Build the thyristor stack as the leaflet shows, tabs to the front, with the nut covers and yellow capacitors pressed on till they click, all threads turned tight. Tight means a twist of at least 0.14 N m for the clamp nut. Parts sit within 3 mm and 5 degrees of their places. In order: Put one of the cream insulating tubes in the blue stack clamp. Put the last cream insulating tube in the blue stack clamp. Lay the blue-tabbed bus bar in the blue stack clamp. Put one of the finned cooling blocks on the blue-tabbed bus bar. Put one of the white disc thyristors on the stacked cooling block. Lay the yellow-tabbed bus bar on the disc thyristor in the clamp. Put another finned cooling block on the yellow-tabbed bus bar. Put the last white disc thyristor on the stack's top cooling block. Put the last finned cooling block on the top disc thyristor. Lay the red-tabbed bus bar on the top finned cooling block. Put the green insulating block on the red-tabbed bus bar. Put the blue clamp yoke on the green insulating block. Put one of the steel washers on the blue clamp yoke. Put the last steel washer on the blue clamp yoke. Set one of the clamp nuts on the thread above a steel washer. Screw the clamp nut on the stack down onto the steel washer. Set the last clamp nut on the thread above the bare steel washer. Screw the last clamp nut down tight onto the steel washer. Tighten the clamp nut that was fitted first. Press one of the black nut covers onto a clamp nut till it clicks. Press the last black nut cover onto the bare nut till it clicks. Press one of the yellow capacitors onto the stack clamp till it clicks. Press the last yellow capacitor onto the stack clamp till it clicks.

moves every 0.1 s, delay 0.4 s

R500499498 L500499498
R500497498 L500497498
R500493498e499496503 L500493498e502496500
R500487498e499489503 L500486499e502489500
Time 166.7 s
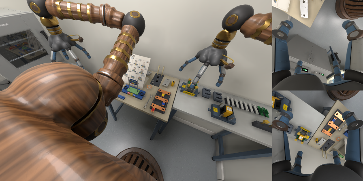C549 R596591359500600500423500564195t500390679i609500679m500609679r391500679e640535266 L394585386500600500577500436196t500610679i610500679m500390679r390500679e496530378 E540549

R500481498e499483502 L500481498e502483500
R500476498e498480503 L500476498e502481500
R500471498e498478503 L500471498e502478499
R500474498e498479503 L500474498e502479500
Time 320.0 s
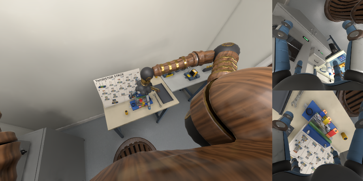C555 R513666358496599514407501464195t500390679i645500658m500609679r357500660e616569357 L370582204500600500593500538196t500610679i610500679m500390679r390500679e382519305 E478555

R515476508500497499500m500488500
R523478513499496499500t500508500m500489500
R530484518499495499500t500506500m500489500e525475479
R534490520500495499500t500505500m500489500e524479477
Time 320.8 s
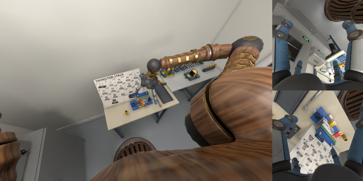C555 R526656367496599513410502456161t500408679i646500658m500588679r358500661e628556347 L370583204500600500593500538196t500610679i610500679m500390679r390500679e382519305 E478555

R530506523500494499500t500508500m500488500
R528508526500493499500t500508500m500488500
R524511528500493499500t500508500m500488500
R518514530500492499500t500508500m500488500e496504505
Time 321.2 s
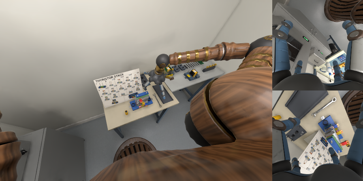C555 R541656377497599512414503449138t500417679i646500658m500574679r358500661e637552338 L370583204500600500593500538196t500610679i610500679m500390679r390500679e382519306 E478555

R512517532500491498500t500509500m500488500
R508518533500491498500t500511500m500488500
R502519532500491498500t500512500m500487498
R498520531500491498500t500512500m500487493
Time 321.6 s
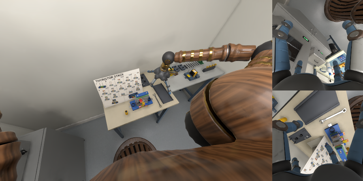C555 R551661390496599510421503439113t500427679i646500658m500560679r358500661e639553335 L369582204500600500593500538196t500610679i610500679m500390679r390500679e382519306 E478555

R494522530500491499500t500513500m500488489
R491522530500491499500t500513499m500489486e477516523
R489522529500490498500t500513494m500489491
R488522529500490498500t500512489m500489495
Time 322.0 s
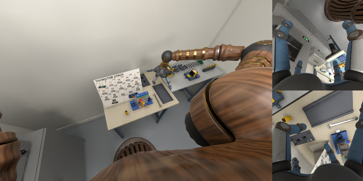C555 R553670404497600508431504428083t500442679i646500658m500544677r358500661e633559342 L370582204500600500593500538196t500610679i610500679m500390679r390500679e382519305 E478555

R486523528500489499500t500511488m500490499
R484523527500487499500t500511490m500489499
R483522524500485499500t500510494m500494499e467519522
R481521520500484499500t500507497m500495499
